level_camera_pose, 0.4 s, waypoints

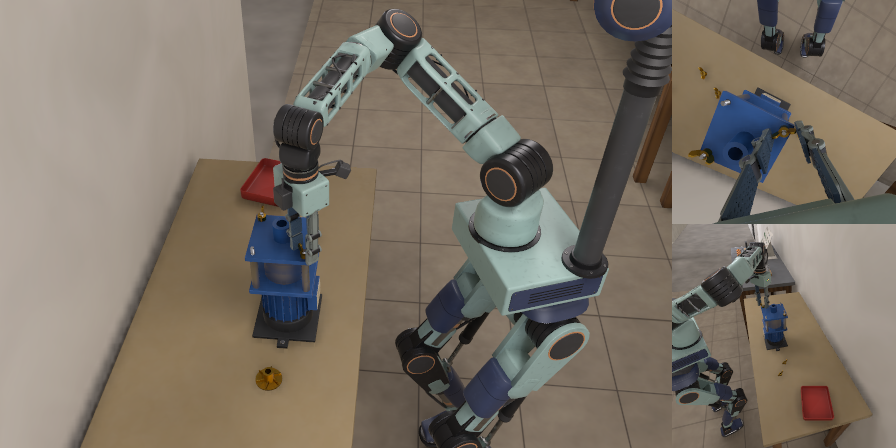R -64 939 990, 0 100 1, 60 1 -80, 40. Base. Camera 1212, 0 66 75, 100 0 0
R484735498500600501560501420040 B500500500

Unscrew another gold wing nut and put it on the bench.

R484735497500600501560501420053
